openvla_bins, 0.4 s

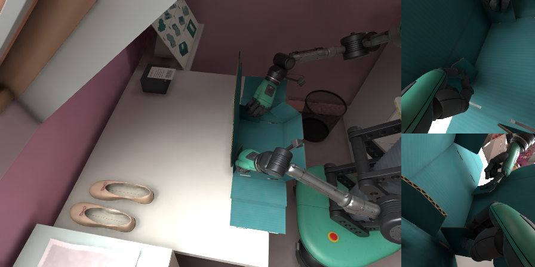R 213 -82 1049, -41 49 77, -23 76 -60, 0, tips 16 41 123, 21 53 125, 3 52 125, -12 51 120, -27 50 109. L 173 127 906, 10 61 78, 61 59 -53, 0, tips 33 -78 95, 29 -110 122, 5 -40 64, -9 -37 59, -22 -37 55. Base. Camera 1539, -2 -62 -78

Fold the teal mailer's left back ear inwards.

128 128 128 128 128 128 0 128 128 128 128 128 128 128 128 128 129 127 128 128 128 128 157 134 89 138 133 138 0 128 128 128 128 128 128 128 128 128 128 128 128 128 128 128 128 128 128
